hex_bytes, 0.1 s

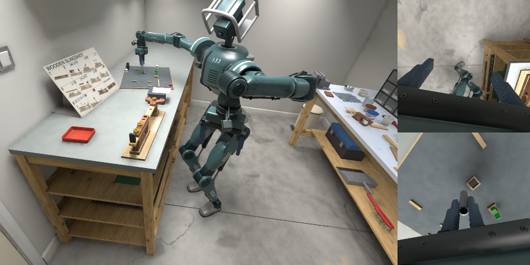R -393 583 1689, -1 100 -1, 32 1 95, 17. L 114 422 524, 1 100 0, -94 1 34, 110. Base. Camera 690, 6 58 81, 99 -10 0

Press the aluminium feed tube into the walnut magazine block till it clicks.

77C6BC7C37F88077E2EC9800800800800800800000800800800
